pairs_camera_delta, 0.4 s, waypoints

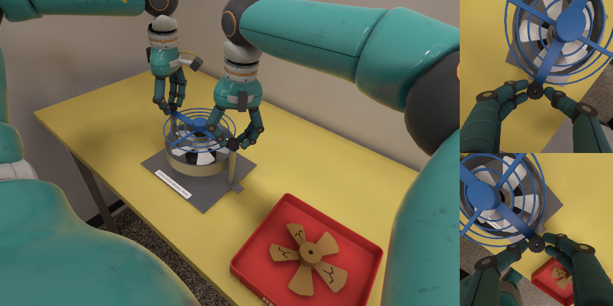R 8 -28 537, -7 73 68, 99 -5 15, 24, tips 0 -22 146, 12 18 146, -12 21 146. L -146 -120 623, -6 73 68, -30 64 -71, 24, tips 0 21 145, 12 -20 146, -12 -20 147. Base. Camera 488, 7 -73 -68

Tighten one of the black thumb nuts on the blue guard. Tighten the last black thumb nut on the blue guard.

R: position x=+0 y=+0 z=+0 rotation rx=+3.5 ry=-36.9 rz=-34.8 grip=+11 thumb thumb_x=+0 thumb_y=-5 thumb_z=-1 index index_x=+0 index_y=+7 index_z=+0 middle middle_x=+0 middle_y=+4 middle_z=+0 | L: position x=+0 y=-1 z=+0 rotation rx=+2.9 ry=-36.9 rz=-35.4 grip=+11 thumb thumb_x=+0 thumb_y=+6 thumb_z=+0 index index_x=+0 index_y=-6 index_z=+0 middle middle_x=+0 middle_y=-5 middle_z=+0
